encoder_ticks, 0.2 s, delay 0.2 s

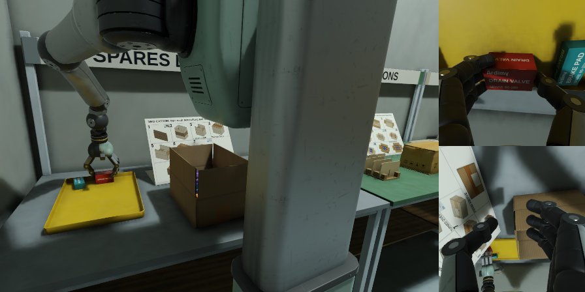R joints 102 54 -97 118 -79 12 -25, 473 -214 1095, 1 19 -98, -100 1 -1, 40, tips 0 -29 145, 23 28 147, 0 28 147, -23 28 147. L joints 86 28 -125 57 -47 10 36, 682 304 866, 16 -1 -99, 3 100 -1, 63, tips 0 38 144, 23 -31 145, 0 -43 147, -23 -42 147. Torso joints 843. Base. Camera -376 304 1247, 86 -45 -25, -45 -89 3
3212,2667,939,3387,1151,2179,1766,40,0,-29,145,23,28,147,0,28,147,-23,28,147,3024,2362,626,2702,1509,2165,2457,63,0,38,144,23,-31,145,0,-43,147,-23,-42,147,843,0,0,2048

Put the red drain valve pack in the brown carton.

3212,2667,939,3388,1151,2179,1767,40,0,-30,145,23,28,147,0,28,147,-23,28,147,3056,2382,635,2744,1483,2156,2463,48,0,8,136,23,-28,145,0,-18,143,-23,-18,143,844,0,0,2048
